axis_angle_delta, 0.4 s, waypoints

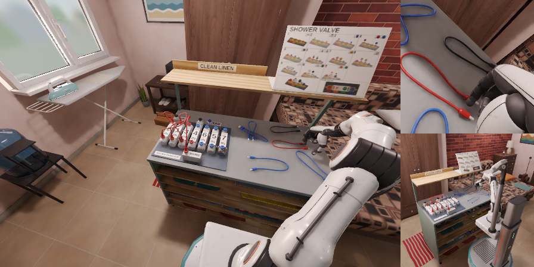R 712 -361 904, -14 -2 -99, 97 20 -14, 43, tips 22 22 174, 21 112 176, 9 62 105, -14 57 94, -31 56 84. Base. Head 14 43. Camera 23 174 1541, 71 17 -69, 23 -97 0

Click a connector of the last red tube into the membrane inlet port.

position: -0.1 -0.1 -0.3; rotation: -0.27 -0.96 -0.11 0.2; gripper: 4.4; thumb: -0.1 -0.1 0.0; index: 0.0 0.0 0.0; middle: 0.0 0.0 0.0; ring: 0.0 0.0 0.1; little: 0.0 0.0 0.0
base: 0.0 0.0 0.0
